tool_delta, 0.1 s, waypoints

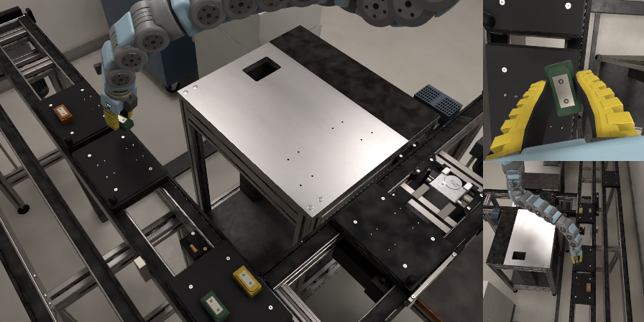R -343 841 796, -24 96 14, 52 0 85, 28. Base. Camera 1800, -1 79 61, 100 1 0

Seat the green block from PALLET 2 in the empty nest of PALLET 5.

R499500500500500500491 B594555403
